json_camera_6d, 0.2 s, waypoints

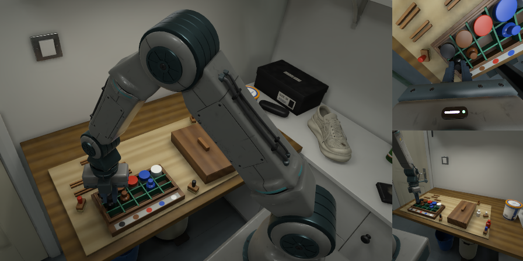R -244 191 838, -9 75 65, 99 0 14, 15. Base. Camera 787, 9 -75 -65
{"arm": {"position": [-0.244, 0.191, 0.838], "rotation": [-0.102, -0.657, 0.747, 0.991, -0.001, 0.135], "gripper": 0.015}, "base": [0.000, 0.000, 0.000]}

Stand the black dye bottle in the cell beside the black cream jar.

{"arm": {"position": [-0.244, 0.197, 0.843], "rotation": [-0.098, -0.657, 0.748, 0.991, 0.003, 0.132], "gripper": 0.025}, "base": [0.000, 0.000, 0.000]}
